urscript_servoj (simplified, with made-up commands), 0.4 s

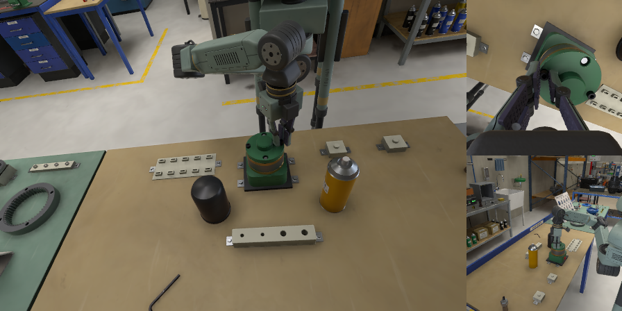R joints 62 106 -60 118 -61 108 -155, 587 1 143, 0 -1 -100, 63 -78 1, 12. Torso joints 555. Base. Camera 1030 45 600, -61 -26 -75, -22 96 -15
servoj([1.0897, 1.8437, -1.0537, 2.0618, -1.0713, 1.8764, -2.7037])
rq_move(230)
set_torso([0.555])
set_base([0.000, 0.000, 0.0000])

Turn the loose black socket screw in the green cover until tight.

servoj([1.1695, 1.9920, -1.1296, 2.0541, -0.9857, 1.7314, -2.0156])
rq_move(237)
set_base([0.000, 0.000, 0.0007])
